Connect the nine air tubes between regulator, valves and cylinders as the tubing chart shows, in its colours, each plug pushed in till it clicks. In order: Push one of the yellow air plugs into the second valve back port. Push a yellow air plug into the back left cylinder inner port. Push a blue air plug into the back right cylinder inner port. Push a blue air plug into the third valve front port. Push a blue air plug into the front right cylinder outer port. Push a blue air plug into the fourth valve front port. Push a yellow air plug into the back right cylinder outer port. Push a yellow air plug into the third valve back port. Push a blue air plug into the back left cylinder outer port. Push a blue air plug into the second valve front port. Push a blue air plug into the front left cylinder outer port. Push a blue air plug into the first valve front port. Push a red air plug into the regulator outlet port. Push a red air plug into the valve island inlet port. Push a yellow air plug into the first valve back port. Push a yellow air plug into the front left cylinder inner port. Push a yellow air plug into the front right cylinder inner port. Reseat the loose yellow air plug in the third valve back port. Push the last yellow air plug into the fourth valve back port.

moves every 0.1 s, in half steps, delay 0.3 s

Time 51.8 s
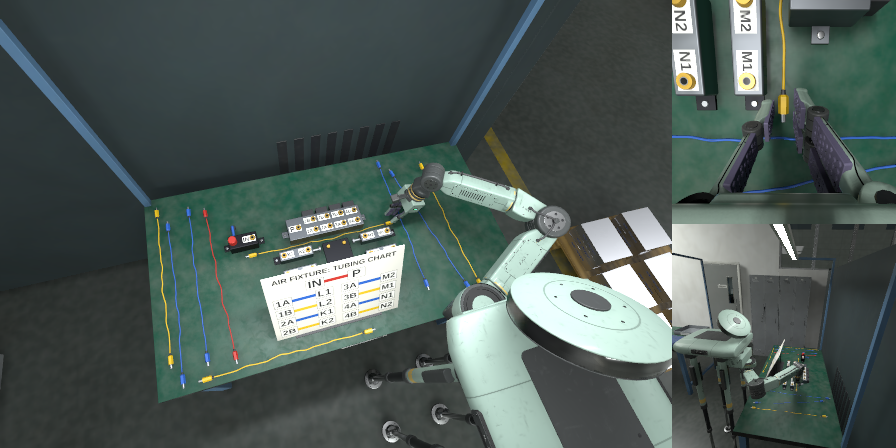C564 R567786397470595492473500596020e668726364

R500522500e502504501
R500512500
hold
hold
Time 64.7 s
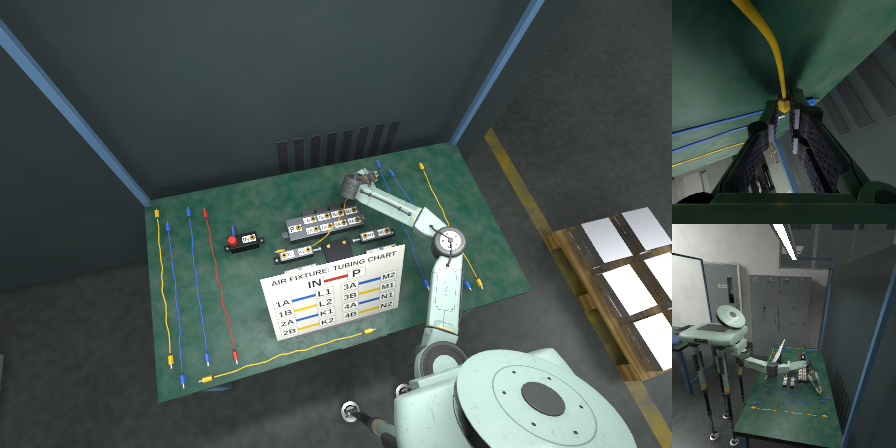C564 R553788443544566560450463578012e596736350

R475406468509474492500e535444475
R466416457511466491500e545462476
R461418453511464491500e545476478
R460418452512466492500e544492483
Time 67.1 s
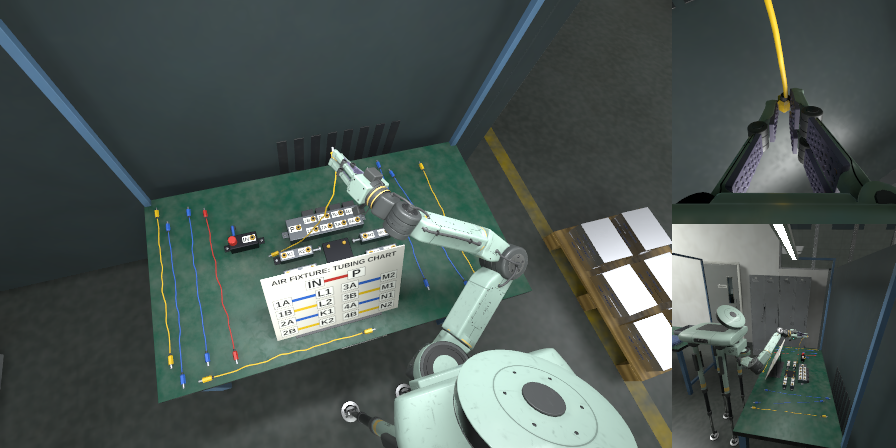C564 R507686387438516577427454450012e624720334

R452424448509464514500e466504521
R451424447507464514500e461504524
R452426448505466515500e454504526
R451428447502466515500e445504526
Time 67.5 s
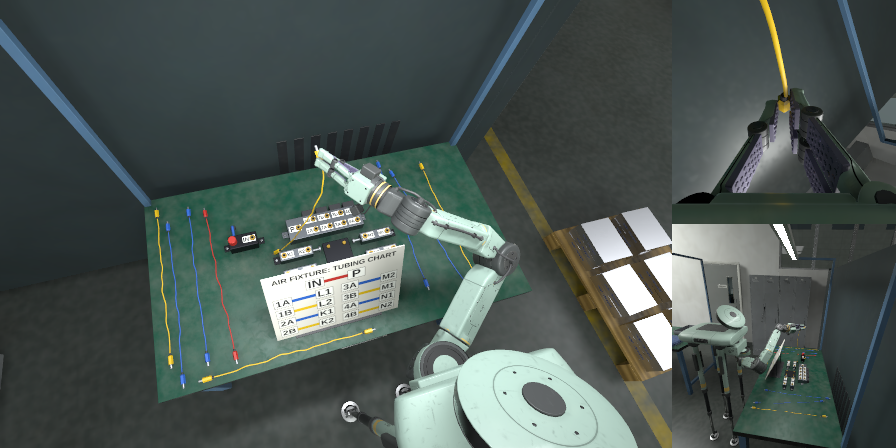C564 R497670376419505559446452430012e618721337

R449432445502466515500e441504525
R456450453502470513500e449506522
R468470467502478510500
R483488483
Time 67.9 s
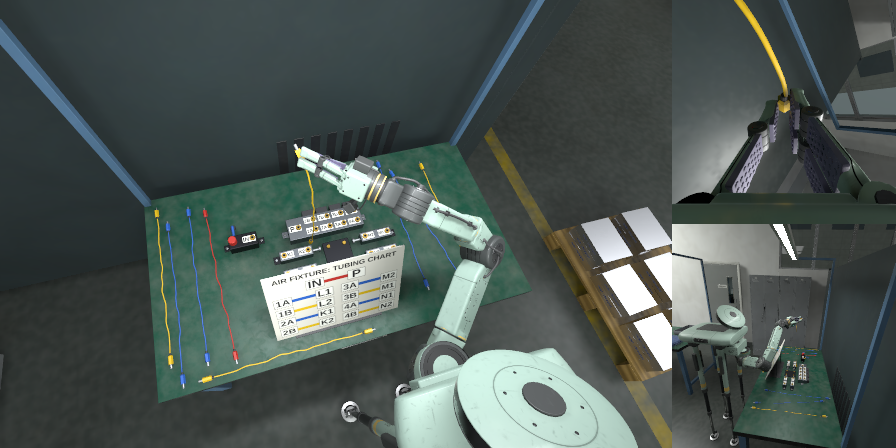C564 R487655365407495537470450419012e607721343

R494498492500496503500
hold
hold
hold
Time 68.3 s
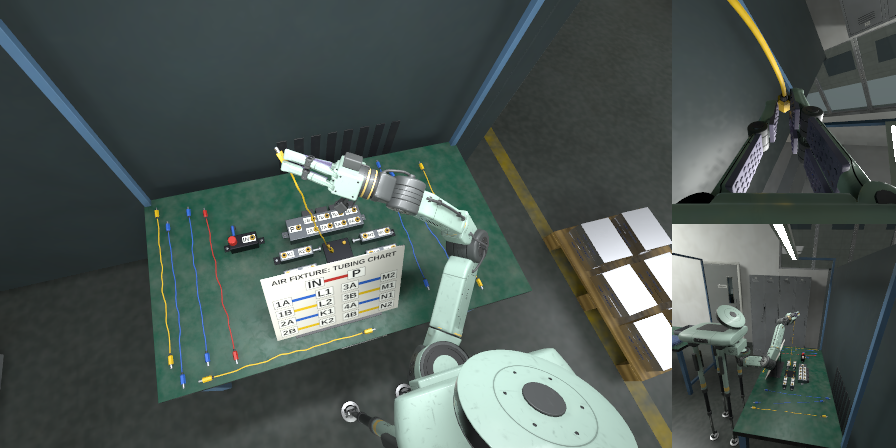C564 R481649359404489525484450415012e602722345

hold
hold
B498500500
B488499500
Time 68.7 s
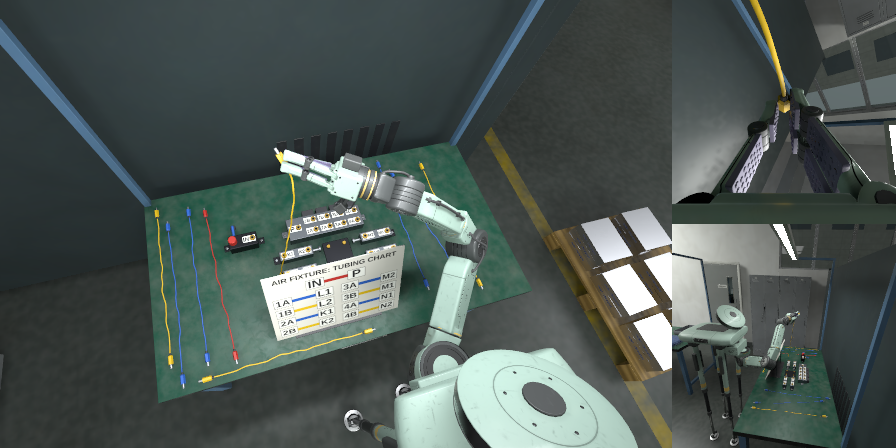C564 R481649358404489525484450415012e602722345

B473499500
B463500500
B464500500
B478500500
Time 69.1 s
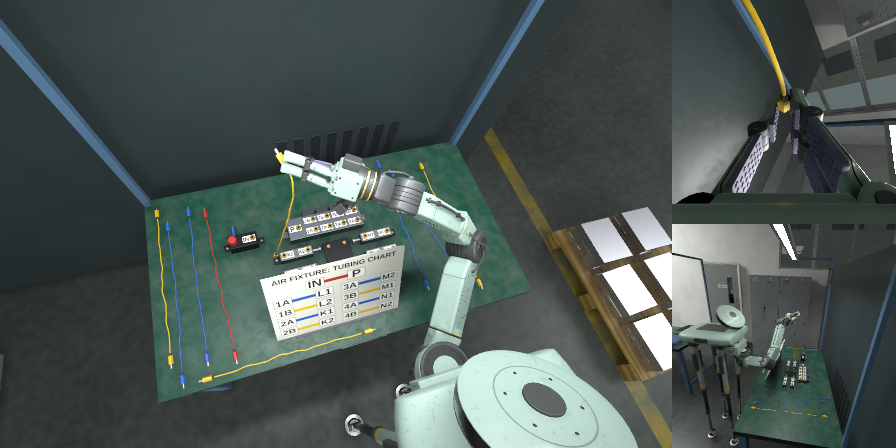C564 R482650358404489525484450415012e603722343

B493499500
B501496500
R499502504 B502491500
B501487500
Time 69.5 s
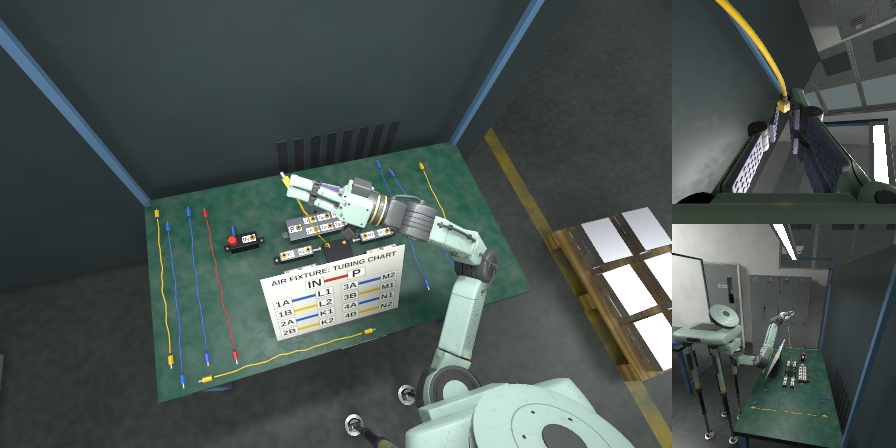C564 R486649343404489525484450415012e607722330

B500482500
B500478500
B500475500
B500471500
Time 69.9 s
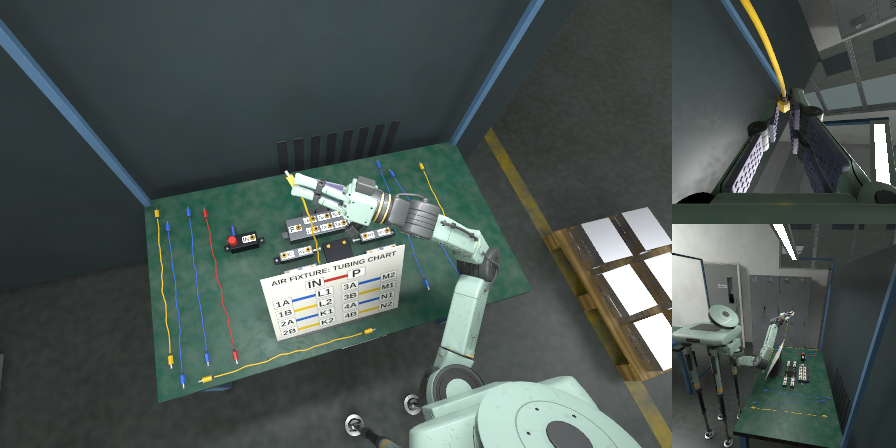C564 R488649345404489525484450415012e609722332

B500467500
B500465500
B500462500
B500460501
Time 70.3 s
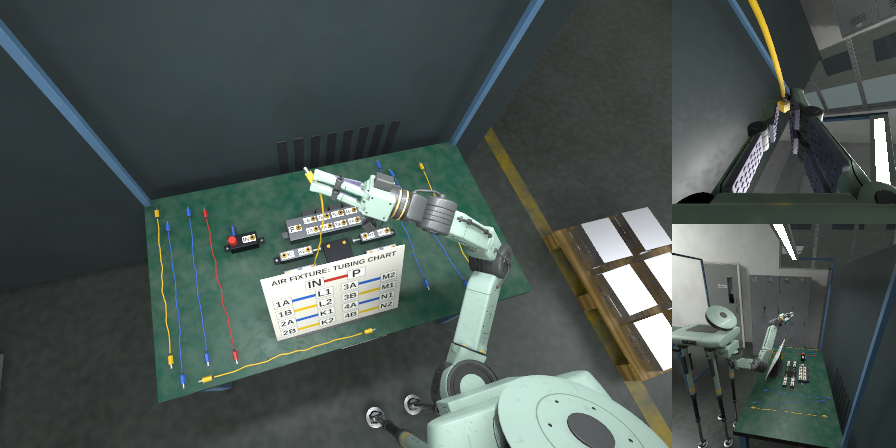C564 R500650348404489525484450415012e623722335

B501457501
B501456500
B500455500
B500454500
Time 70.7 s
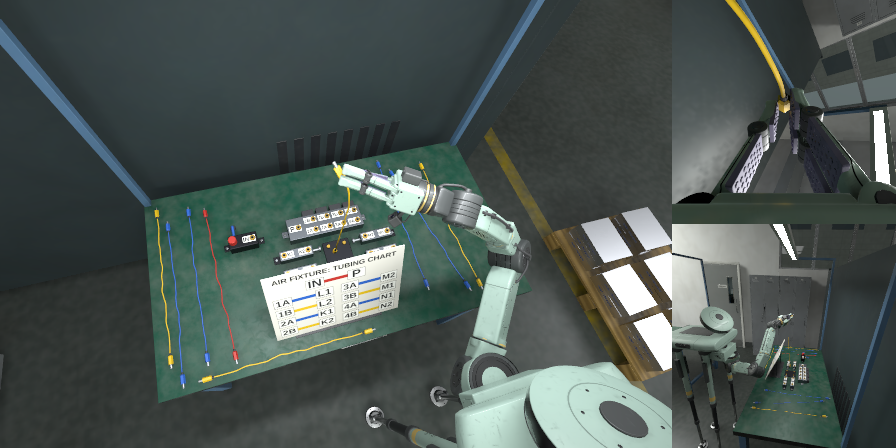C564 R513650352404489525484450415012e634722339

B500454500
B500454500
B500456500
B501456500
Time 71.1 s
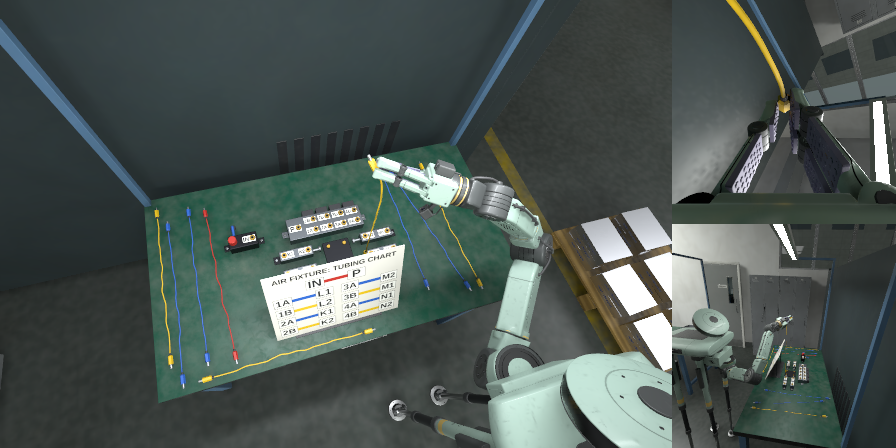C564 R533649358404489524484450415012e657722345

B501457500
B500460500
B500462500
B500465501
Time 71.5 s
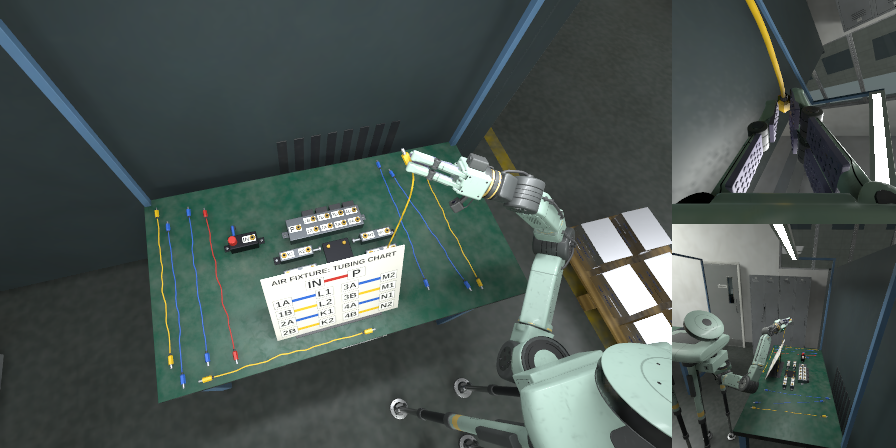C564 R551649363404489525484450415012e674722350

B501467501
B500470500
B500475500
B500479500
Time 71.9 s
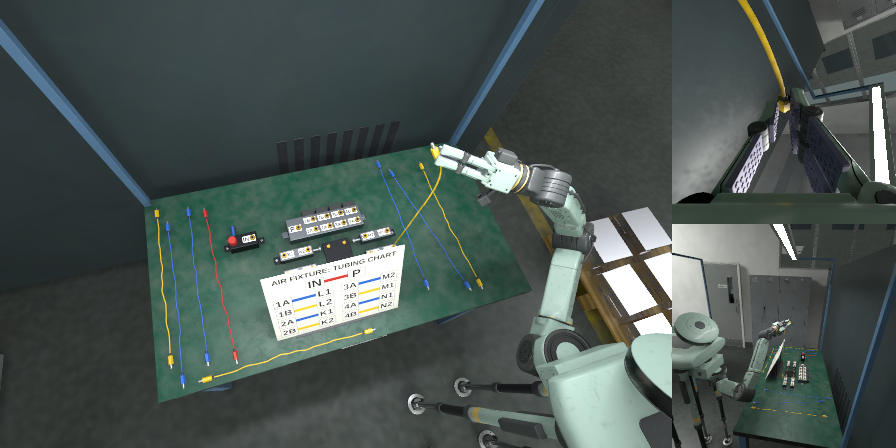C564 R566649367404489524484450415012e689722354

B500483500
B500486500
B500491500
hold
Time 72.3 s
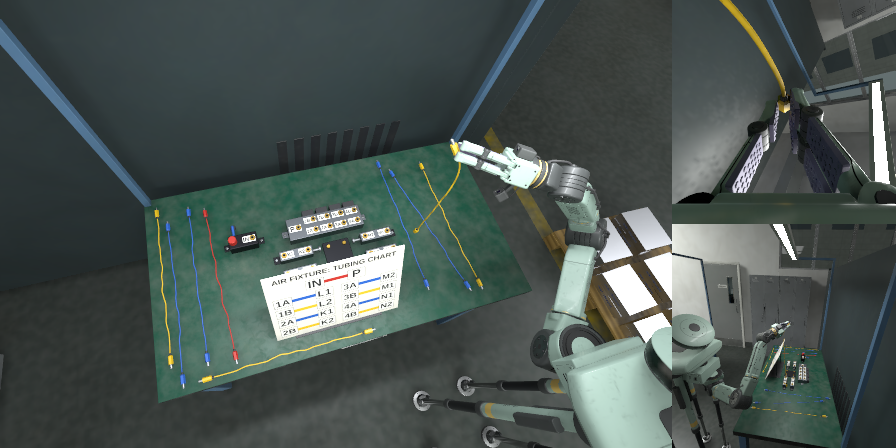C564 R576649370404489524484450415012e698722357

B507499500
B520500500
B533500500
B537500500
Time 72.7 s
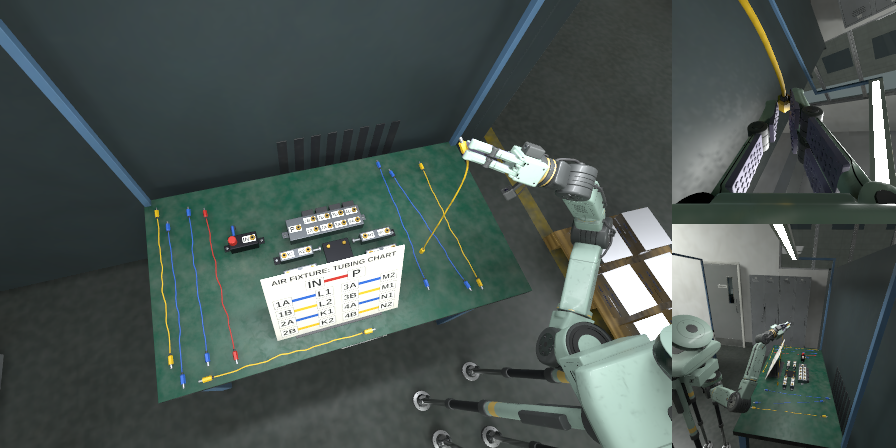C564 R579649371404489524484450415012e700722358

B531500500
B515500500
hold
hold
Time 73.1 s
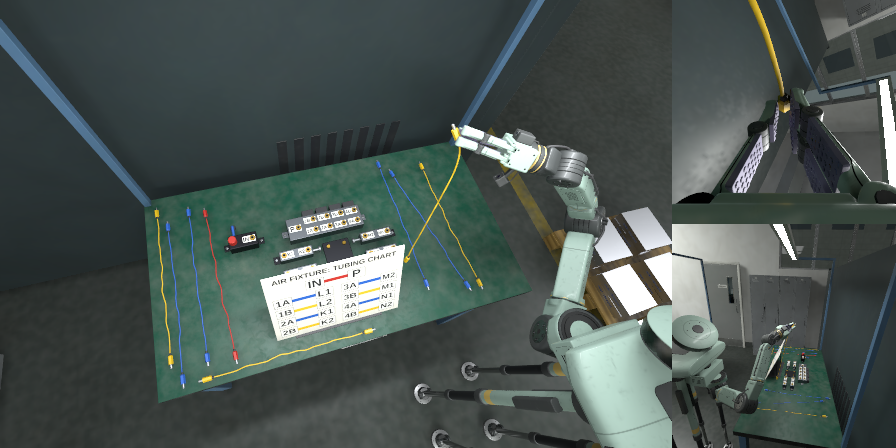C564 R575650384404489524484450415012e696722371

hold
hold
hold
hold
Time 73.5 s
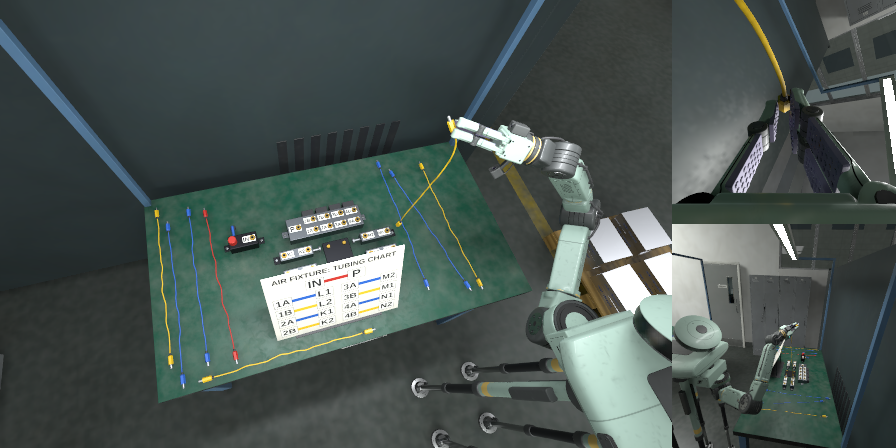C564 R575649385404489524484450415012e696722372

hold
hold
hold
hold
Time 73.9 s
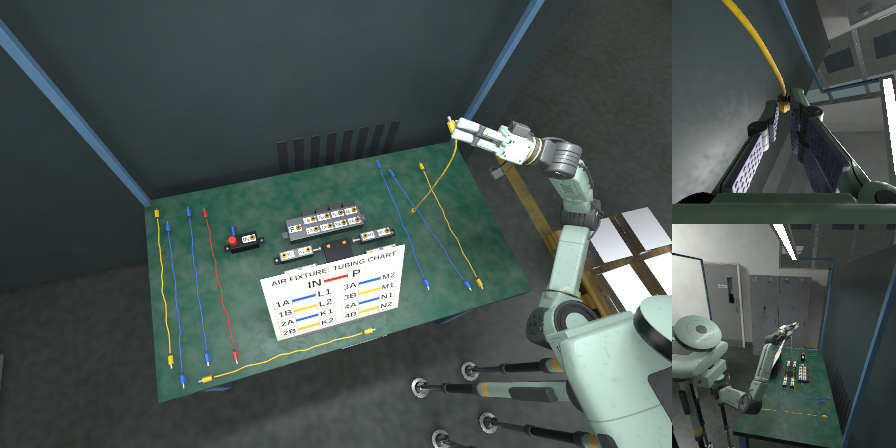C564 R575649385404489524484450415012e696722372

hold
R511476533507514498500
R522456567514528496500
R529458586517536493500e511450475
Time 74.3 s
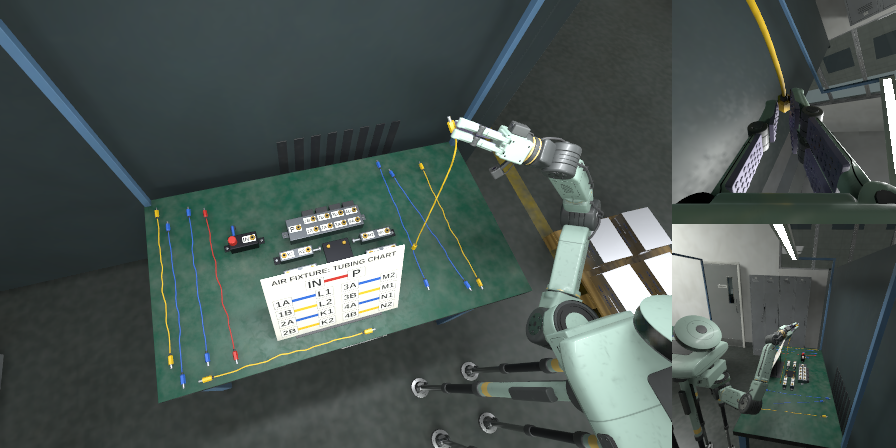C564 R575649385404489524484450415012e696722372

R531476596514538493500e515460476
R533488603515538492500e507474485
R533494605515536492500e489496501
R531500604514536491500e485500505
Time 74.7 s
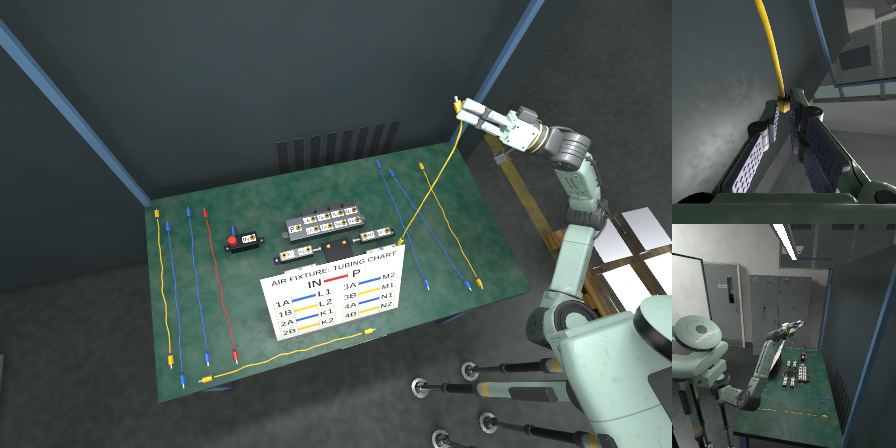C564 R578643396408489538470457415012e696715369

R530508603512538489500e479504509
R530512600512538489500e477508512
R530518603512536489500e481506507
R527526600511536488500e483500504
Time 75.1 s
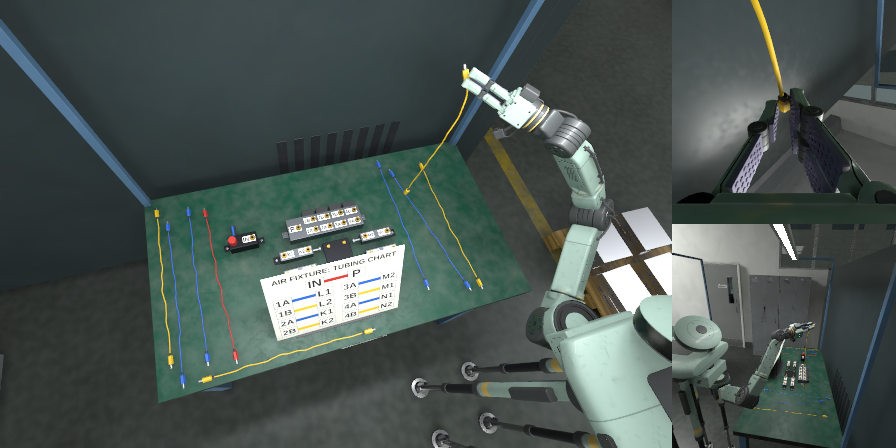C564 R585642418420490559446468422012e695713368

R528532596510536485500e473514513
R525542593510536485500e469520518
R521556592507538485500e475518513
R518570580507538485500e482516511
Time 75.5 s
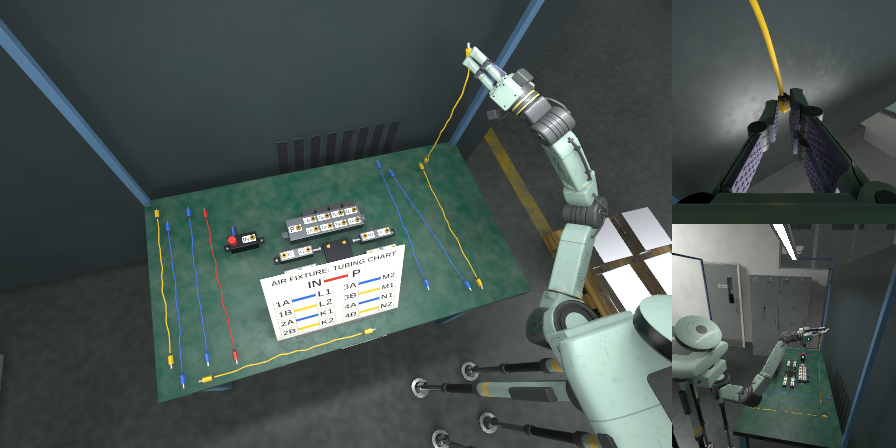C564 R592646441440490579423481439012e690714370

R514578563506536484500e485522511
R507576541503530487500e489522509
R502556513501518490500e498514506
R509522481494498492500e522500496
